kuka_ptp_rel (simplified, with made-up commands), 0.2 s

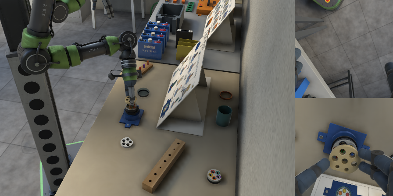R joints -9 -29 121 -39 -101 -79, 269 -261 959, 1 0 -100, 12 99 0, 44, tips 0 -31 145, 12 30 146, -12 30 147. L joints 31 -16 126 -42 -105 -104, 272 420 1042, 0 0 -100, -51 86 0, 126, tips 0 75 145, 12 -74 147, -12 -74 147. Torso joints 813. Base. Camera 55 -1268 1802, 21 74 -64, 96 -27 0

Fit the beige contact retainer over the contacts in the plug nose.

R: PTP_REL {A1 0.07, A2 0.12, A3 -1.29, A4 0.13, A5 0.94, A6 0.69}
R: GRIP(28.9)
